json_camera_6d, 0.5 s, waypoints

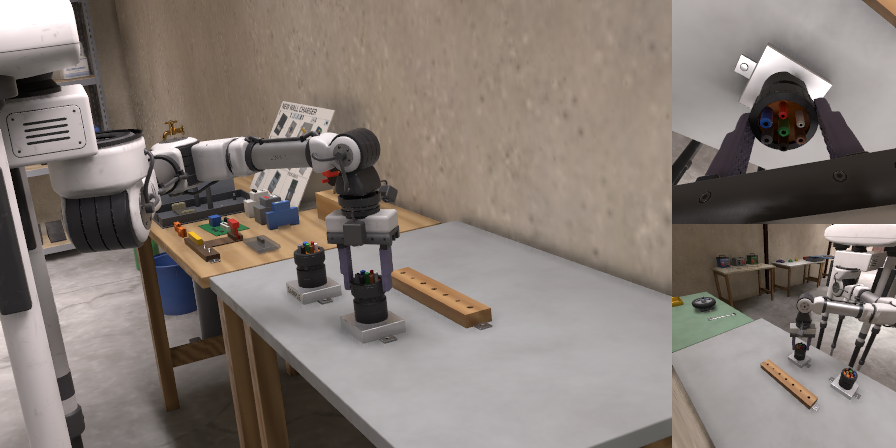R 53 97 1442, 11 96 25, 92 1 -40, 57. Base. Camera 1408, -11 -96 -25
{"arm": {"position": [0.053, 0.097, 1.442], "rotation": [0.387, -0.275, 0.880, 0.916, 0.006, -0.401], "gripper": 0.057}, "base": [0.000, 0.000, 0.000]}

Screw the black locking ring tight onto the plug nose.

{"arm": {"position": [0.053, 0.097, 1.442], "rotation": [0.988, -0.139, 0.067, 0.100, 0.245, -0.964], "gripper": 0.046}, "base": [0.000, 0.000, 0.000]}
